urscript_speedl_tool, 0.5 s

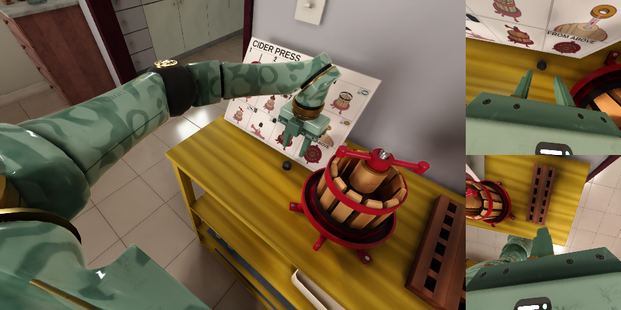R 472 198 41, 7 97 25, 95 0 -30, 0. L 169 439 414, 0 100 0, 71 0 -71, 43. Base. Camera 1330, 0 75 66, 100 0 0

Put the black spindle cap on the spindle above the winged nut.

speedl(in_tool([-0.001, 0.000, 0.000, 0.00, 0.01, 0.00]), a=5) # right
rq_move(255) # right
speedl(in_tool([0.001, 0.003, 0.060, -0.01, -0.02, -0.05]), a=5) # left
rq_move(156) # left
set_base([0.000, 0.000, 0.000])
